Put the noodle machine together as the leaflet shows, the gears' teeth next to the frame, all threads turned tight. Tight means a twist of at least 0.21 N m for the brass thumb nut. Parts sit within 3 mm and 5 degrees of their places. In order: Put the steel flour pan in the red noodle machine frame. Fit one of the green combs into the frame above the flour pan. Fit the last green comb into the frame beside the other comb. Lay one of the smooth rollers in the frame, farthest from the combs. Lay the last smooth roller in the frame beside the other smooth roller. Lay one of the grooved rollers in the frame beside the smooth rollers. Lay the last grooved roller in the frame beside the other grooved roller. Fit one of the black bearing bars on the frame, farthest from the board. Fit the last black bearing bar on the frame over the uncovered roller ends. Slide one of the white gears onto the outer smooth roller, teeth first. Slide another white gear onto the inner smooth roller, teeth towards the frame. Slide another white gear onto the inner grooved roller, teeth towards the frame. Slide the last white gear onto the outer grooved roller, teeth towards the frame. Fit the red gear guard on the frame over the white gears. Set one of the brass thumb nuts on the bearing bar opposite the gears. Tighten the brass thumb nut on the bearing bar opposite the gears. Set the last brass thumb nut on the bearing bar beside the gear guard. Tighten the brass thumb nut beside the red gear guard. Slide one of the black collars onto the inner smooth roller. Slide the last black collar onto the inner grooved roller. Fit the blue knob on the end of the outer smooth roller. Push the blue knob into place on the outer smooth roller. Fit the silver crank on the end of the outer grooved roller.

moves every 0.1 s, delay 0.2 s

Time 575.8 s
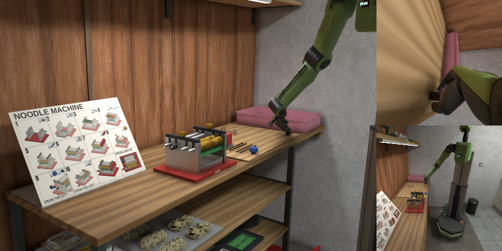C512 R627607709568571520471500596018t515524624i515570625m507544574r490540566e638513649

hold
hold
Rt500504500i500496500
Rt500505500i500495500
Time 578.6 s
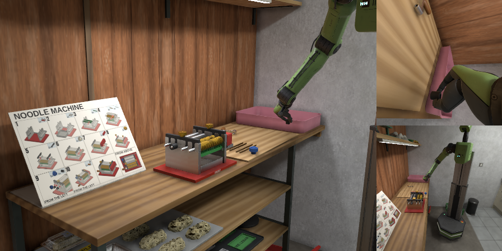C512 R627590709559570539446499584008t515531624i516561625m507545564r490543556e652498661

R447462491506481488500t502514496i503486495
R432464490509484485500t502516495i503485494
R427460489510486484500
R432454490511488484500
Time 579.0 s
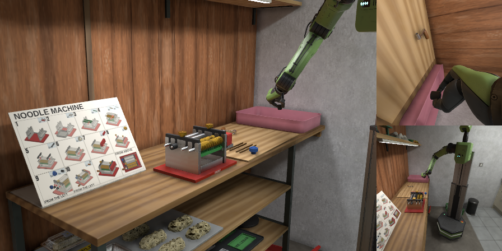C512 R615574707554563556426503567007t516531624i516561625m507545563r490543556e647480672

R444452490510491484500
R453452491509493485500
R463456492508495488500
R471461494507496490500
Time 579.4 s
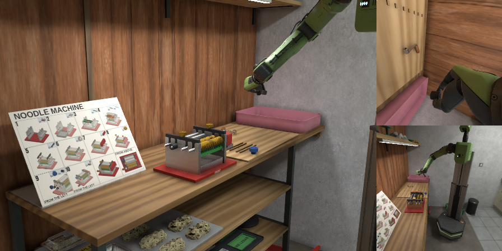C512 R584553703555538574417514554007t516531624i517560625m507545563r490543556e634483671

R479469495505497492500
R486476496504498494500
R493486498502500496500
hold
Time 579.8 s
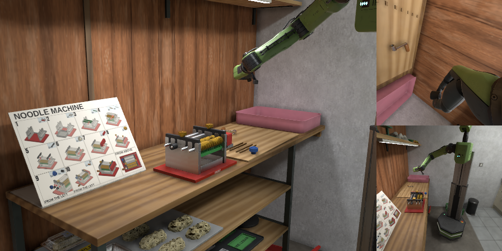C512 R572537701555524580417521551007t516531624i517560625m507545563r490543556e625481671

R500500500500500500500
hold
B500500501
B500500508
